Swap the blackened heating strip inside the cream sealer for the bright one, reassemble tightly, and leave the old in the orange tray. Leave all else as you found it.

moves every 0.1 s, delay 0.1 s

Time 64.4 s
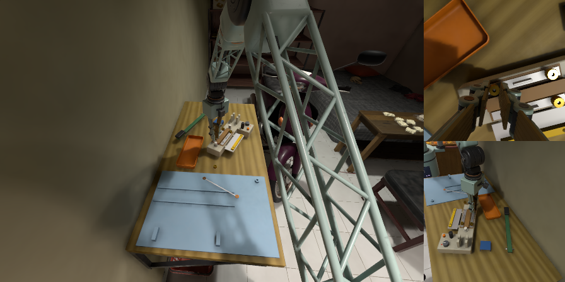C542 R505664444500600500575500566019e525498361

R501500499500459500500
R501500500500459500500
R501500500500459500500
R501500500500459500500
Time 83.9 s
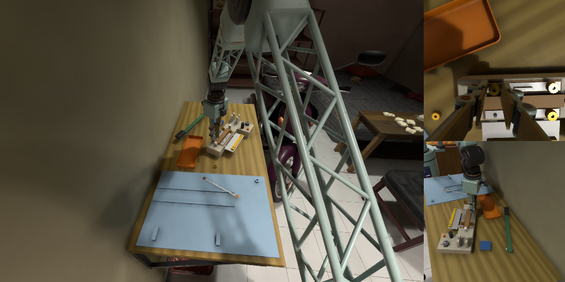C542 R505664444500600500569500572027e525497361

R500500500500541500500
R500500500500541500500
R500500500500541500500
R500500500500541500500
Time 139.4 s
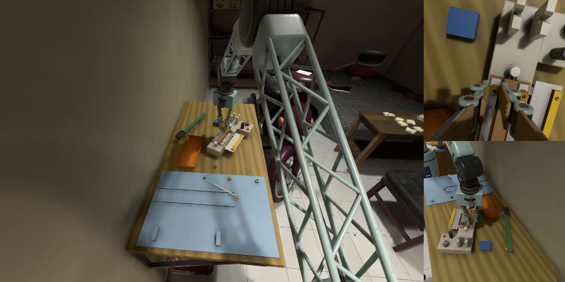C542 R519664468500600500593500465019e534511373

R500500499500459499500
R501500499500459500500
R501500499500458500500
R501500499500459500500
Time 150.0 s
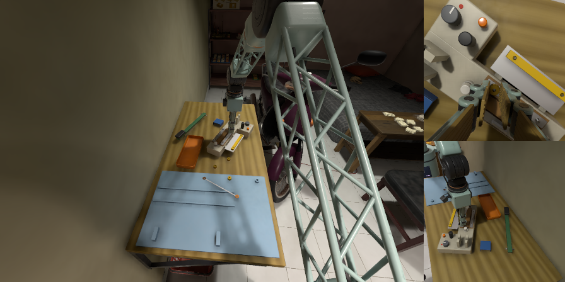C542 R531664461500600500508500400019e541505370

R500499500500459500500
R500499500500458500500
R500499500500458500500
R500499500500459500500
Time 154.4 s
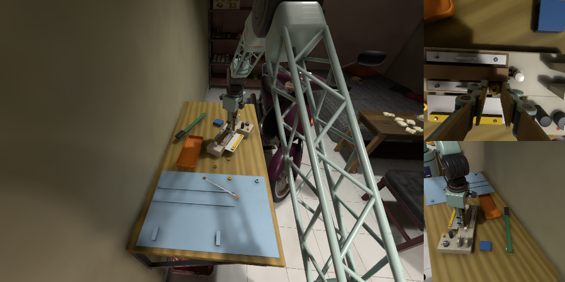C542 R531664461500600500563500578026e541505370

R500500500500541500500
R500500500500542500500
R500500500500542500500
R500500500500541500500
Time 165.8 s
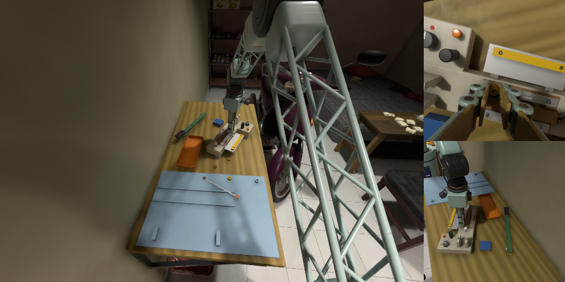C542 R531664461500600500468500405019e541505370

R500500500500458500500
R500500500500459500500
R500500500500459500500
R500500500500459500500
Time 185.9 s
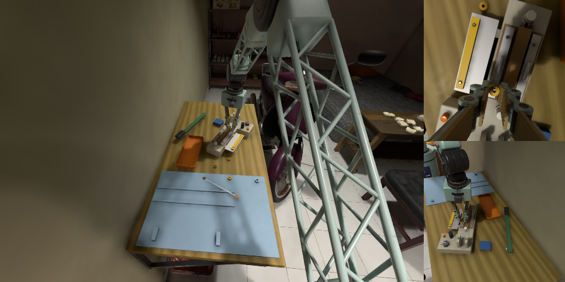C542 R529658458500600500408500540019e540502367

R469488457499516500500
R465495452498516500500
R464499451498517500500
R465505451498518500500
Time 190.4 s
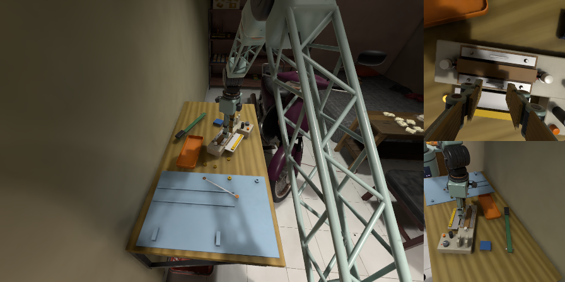C542 R525662448500600500549500587046e537497363

R500508500
R500504500
R500503500
hold
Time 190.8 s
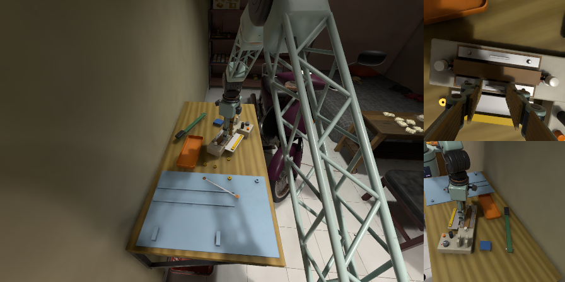C542 R525666449500600500549500587046e537499365

hold
R500499500500501500476
hold
hold
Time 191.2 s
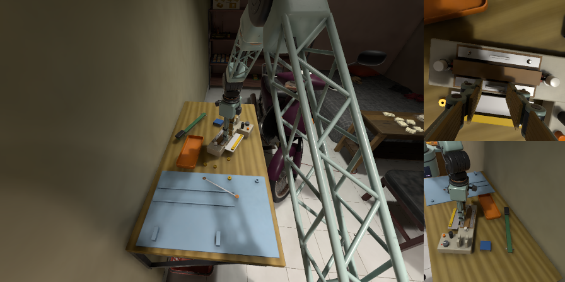C542 R525666448500600500549500587046e537499365

hold
hold
hold
hold
R500495500
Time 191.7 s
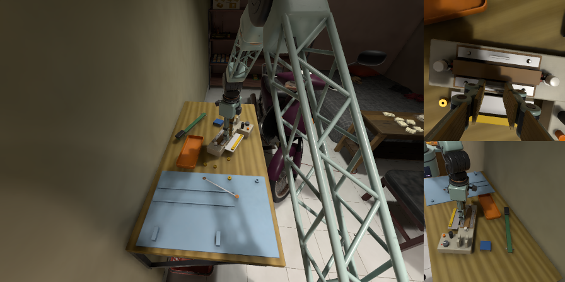C542 R525666448500600500550500587035e537499365

R500491500
hold
R499497500
hold
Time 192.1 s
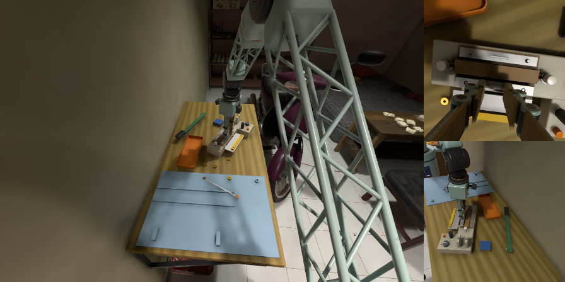C542 R525664448500600500550500587035e537497363

R500499500
R501499500
R500493500
R498484501
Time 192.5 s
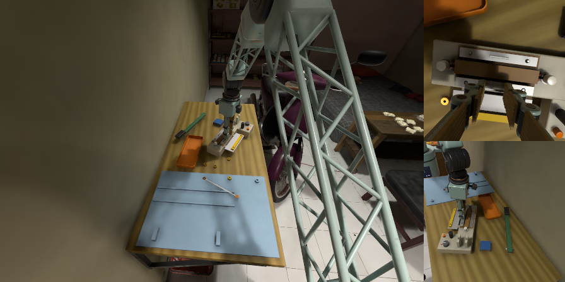C542 R525663448500600500550500587035e537497363

R488477506
R475476513
R461489519
R455508523
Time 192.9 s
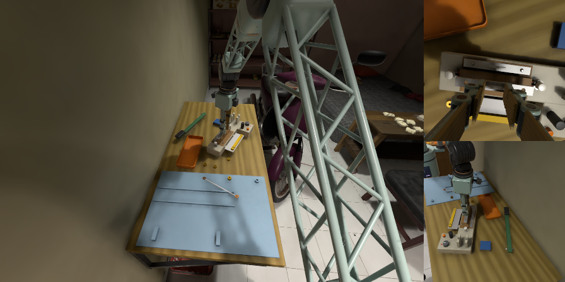C542 R518654452500600500550500587035e535495361

R459531521
R470546515
R483551509
R492546504
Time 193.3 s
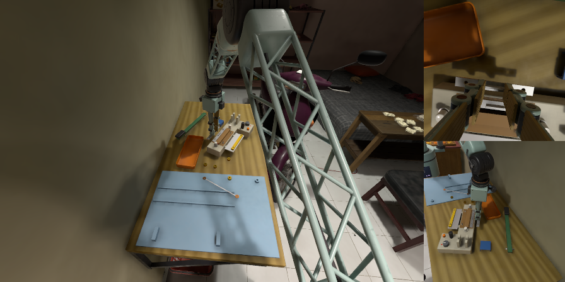C542 R503668459502600498550501587035e524508369

R497531501
R500517500
R501507499
R501504500500500501511
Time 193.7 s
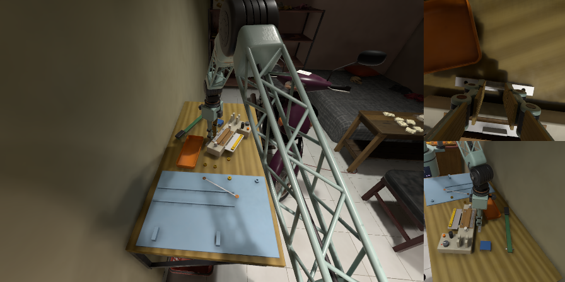C542 R501679460500600500550500587035e522517374

hold
hold
hold
hold
hold
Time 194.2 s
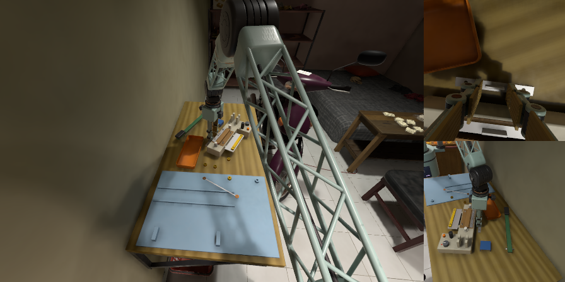C542 R502680460500600500550500587046e522517374

R499494500
R500485500
R503467499
R507453497
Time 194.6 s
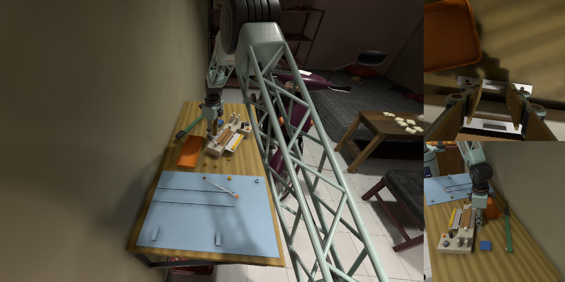C542 R502676460500600500550500587046e523515373

R514448494
R519454492
R519475493
R515494494
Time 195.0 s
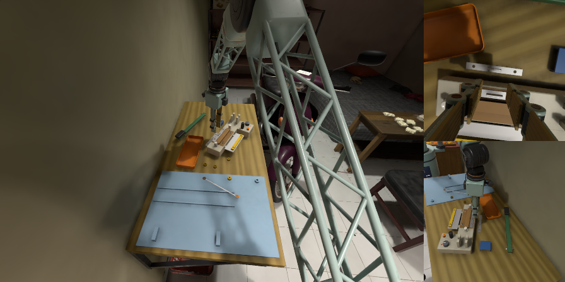C542 R508656458499600501550499587046e527502365

R508505498
hold
hold
hold
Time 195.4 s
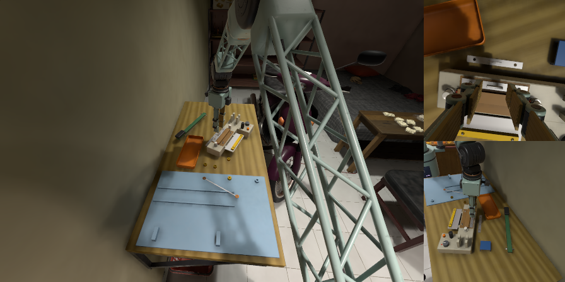C542 R511656456499600500550500587046e530500364

R500508501
R500515501
R500521501
R501519499
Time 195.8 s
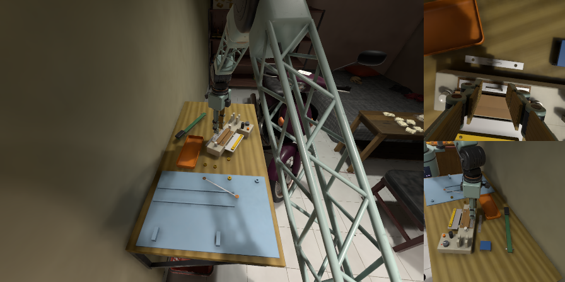C542 R511660457500600499550501587046e529502365

R500514499
R500508500
R500504500
hold
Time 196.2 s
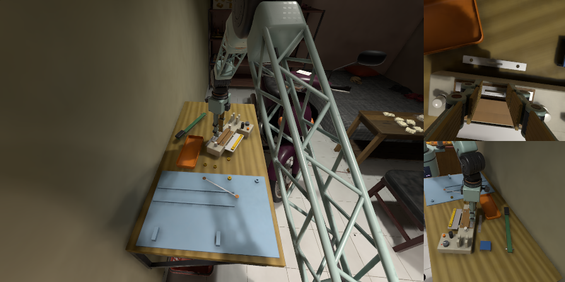C542 R511665457500600500550500587046e529505368

hold
R500500500500500500476
hold
hold
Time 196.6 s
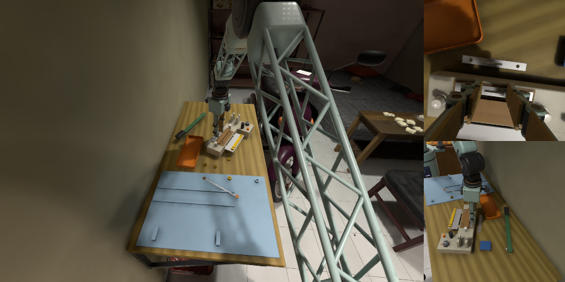C542 R511666457500600500550500587046e529505368

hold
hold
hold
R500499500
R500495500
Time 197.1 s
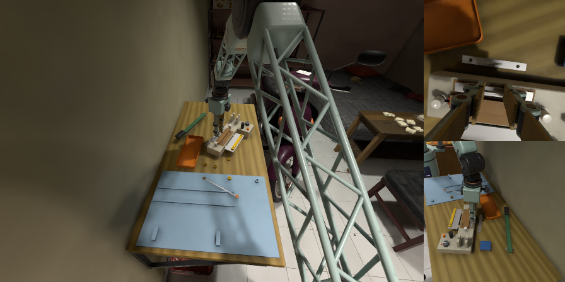C542 R511666457500600500550500587035e529506368

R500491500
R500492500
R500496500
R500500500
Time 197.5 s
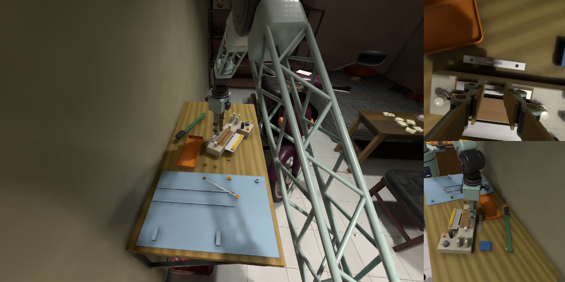C542 R511663457500600500550500587036e529504367

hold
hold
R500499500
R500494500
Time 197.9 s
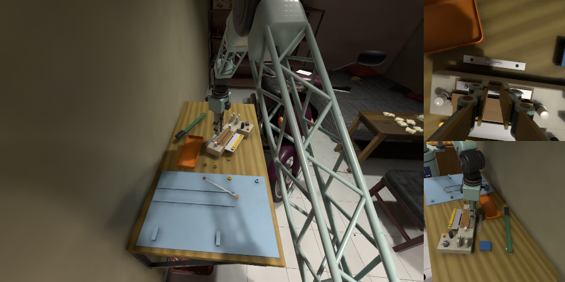C542 R511663457500600500550501587022e529504367

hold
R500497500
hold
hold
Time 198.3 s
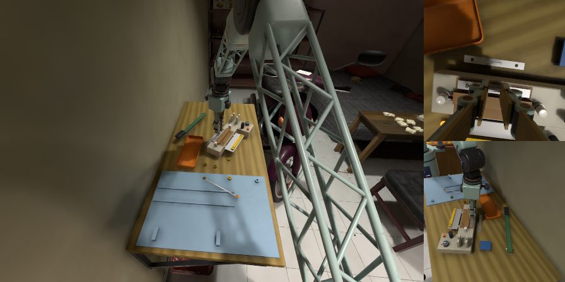C542 R511662457500600500550500587022e529503366

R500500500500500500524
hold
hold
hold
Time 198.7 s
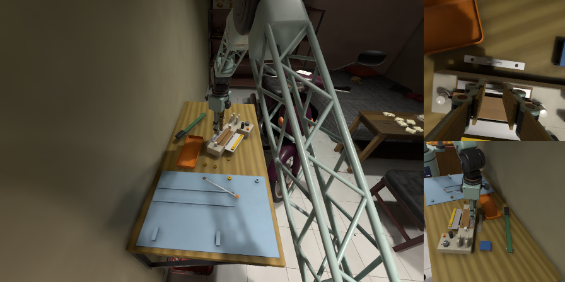C542 R511662457500600500550500587041e529503367

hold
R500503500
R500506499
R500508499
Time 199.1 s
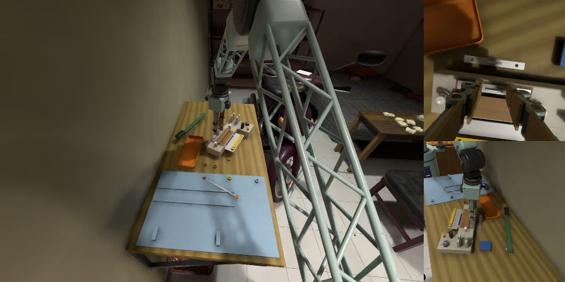C542 R511663457500600500550501587046e529503367

R500508500
R500506500
R500504500
hold
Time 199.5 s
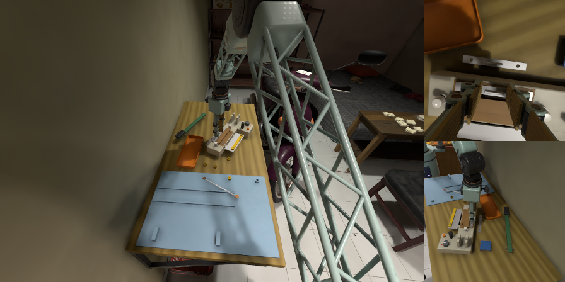C542 R511666456500600499550501587046e529505368

R500501500501500500476
hold
hold
hold
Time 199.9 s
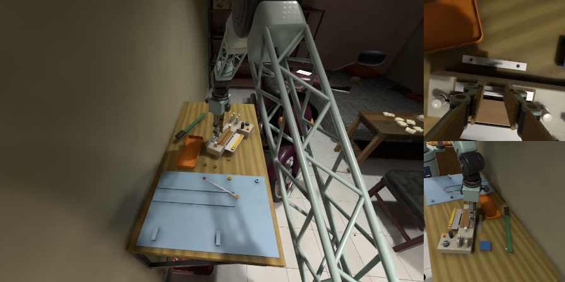C542 R511666456500600500550500587036e529505368

hold
hold
R500497500
R500493500
R500491500
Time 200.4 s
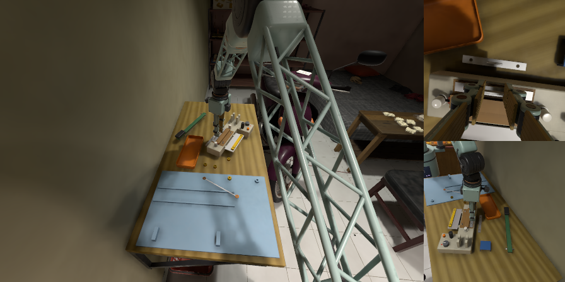C542 R511665456500600500550500587035e529505368

hold
R500498500
hold
hold
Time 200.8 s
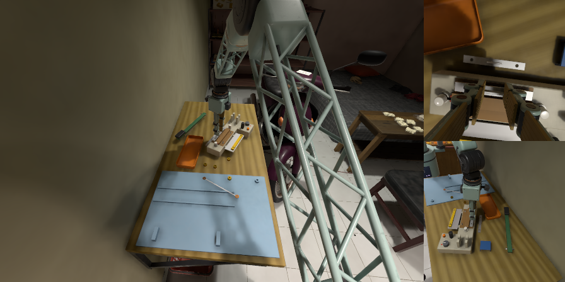C542 R511663456500600500550500587035e529503367

R500493500
R501485499
R506477490
R513476481
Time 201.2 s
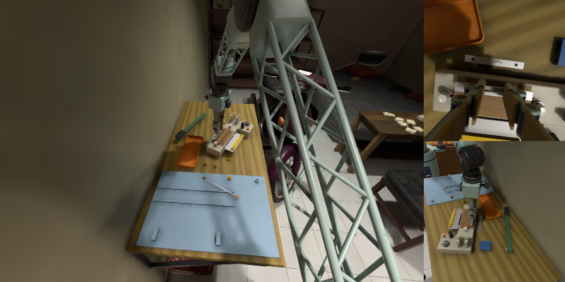C542 R511659456500600501550500587035e529502365

R522479469
R529487459
R533498455
R532505455497499499500
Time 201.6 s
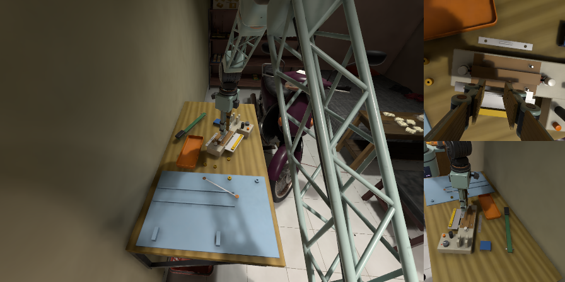C542 R521652442499600503550498587035e535489356

R531515457
R529523459
R524534465
R519541473
